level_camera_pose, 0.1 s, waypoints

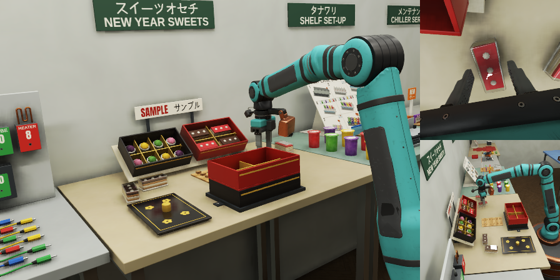R 190 364 1441, 0 100 0, 64 0 77, 58. Camera 1246, -1 22 98, 100 7 0
R547591610500600500564500577058

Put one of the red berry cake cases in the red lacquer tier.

R548593610500600500563500577058
